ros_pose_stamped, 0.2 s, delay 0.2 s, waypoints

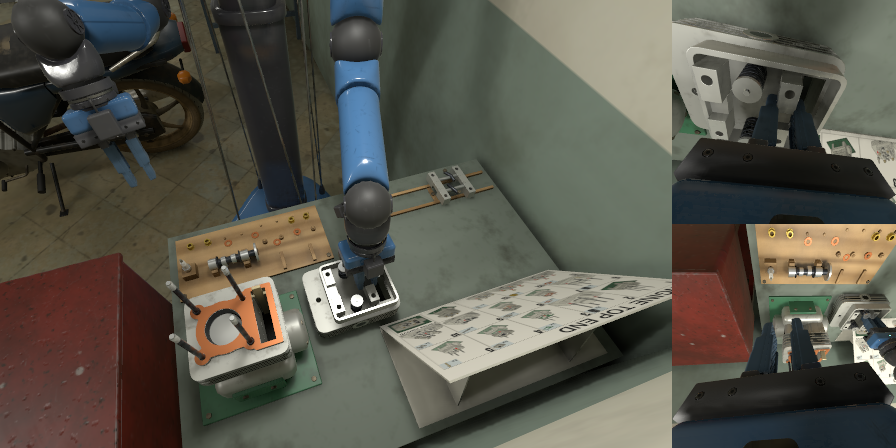R 369 -197 269, 38 16 -91, -38 92 0, 21. L 528 180 62, 13 4 -99, -17 98 2, 19. Base. Camera 803 73 714, -54 9 -84, 15 99 1
right_pose: {position: {x: 0.3690, y: -0.1971, z: 0.2686}, orientation: {x: -0.191, y: 0.958, z: 0.044, w: 0.210}}
right_gripper: {position: 0.0208}
left_pose: {position: {x: 0.5276, y: 0.1799, z: 0.0615}, orientation: {x: -0.086, y: 0.994, z: 0.014, w: 0.067}}
left_gripper: {position: 0.0190}
base: {forward: 0.0000, left: 0.0000, turn_left: 0.000}

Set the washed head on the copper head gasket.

right_pose: {position: {x: 0.3674, y: -0.1975, z: 0.2694}, orientation: {x: -0.191, y: 0.958, z: 0.044, w: 0.211}}
left_pose: {position: {x: 0.5293, y: 0.1786, z: 0.0916}, orientation: {x: -0.086, y: 0.994, z: 0.007, w: 0.072}}
left_gripper: {position: 0.0004}
base: {forward: 0.0000, left: -0.0001, turn_left: 0.000}
